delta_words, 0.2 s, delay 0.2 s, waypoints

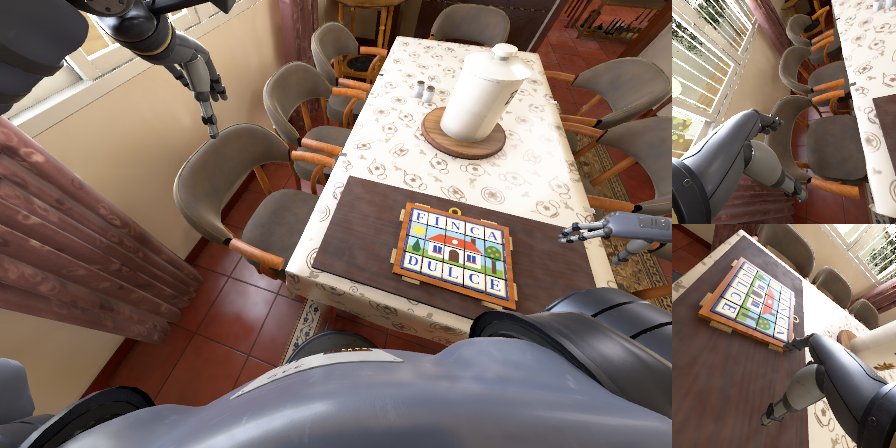R 649 516 252, -1 100 0, -83 -1 56, 96, tips 15 -13 123, 24 106 124, 6 107 125, -10 40 66, -21 39 60. L -216 232 388, 0 100 0, 18 0 -98, 96, tips 15 12 123, 21 -106 124, 4 -106 125, -13 -107 122, -28 -104 102. Base. Camera 652, 0 84 54, 100 0 0

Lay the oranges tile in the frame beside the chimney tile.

R right 2 away 1 tipaway 0t500500500i500500500m500500500r500500500l500500500 L up 1 B500500500
